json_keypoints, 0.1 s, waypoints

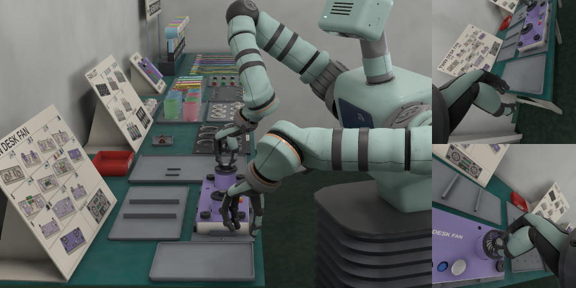R 429 -152 103, 0 0 -100, 70 -71 0, 10, tips 13 23 104, 13 53 105, 5 38 53. L 507 319 137, 0 0 -100, -58 82 0, 31, tips 13 -18 104, 20 -61 106, 5 -62 105. Base. Camera 781 1331 618, -21 -93 -29, -98 22 -1
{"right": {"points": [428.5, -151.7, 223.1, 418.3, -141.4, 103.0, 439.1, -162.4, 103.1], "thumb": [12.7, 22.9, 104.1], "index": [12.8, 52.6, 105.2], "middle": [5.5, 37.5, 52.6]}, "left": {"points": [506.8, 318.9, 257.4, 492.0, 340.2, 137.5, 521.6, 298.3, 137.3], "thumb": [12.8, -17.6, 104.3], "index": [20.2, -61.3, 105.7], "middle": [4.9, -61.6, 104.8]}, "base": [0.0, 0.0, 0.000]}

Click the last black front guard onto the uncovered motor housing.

{"right": {"points": [430.0, -152.7, 216.0, 423.1, -145.9, 96.0, 437.2, -160.1, 96.1], "thumb": [12.7, 33.4, 101.1], "index": [14.8, 43.1, 102.2], "middle": [5.5, 37.5, 52.5]}, "left": {"points": [506.9, 320.1, 257.3, 491.9, 340.8, 137.3, 521.7, 298.2, 137.4], "thumb": [12.8, -17.3, 104.3], "index": [20.2, -61.4, 105.7], "middle": [5.6, -62.5, 104.8]}}
